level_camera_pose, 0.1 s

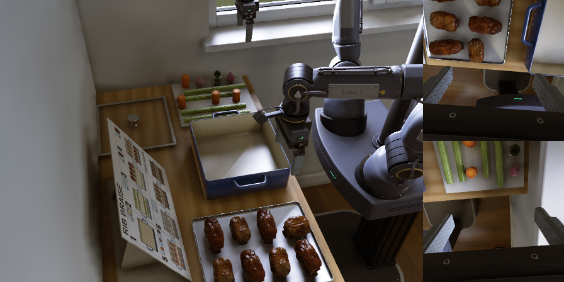R 119 804 1439, 0 100 0, -21 0 98, 110. L 196 804 807, 0 100 0, -21 0 98, 110. Base. Camera 1946, 0 68 73, 100 0 0
R530701610500600500479500598110 L549701452500600500479500598110 B500500500

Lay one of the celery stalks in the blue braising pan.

B531524504
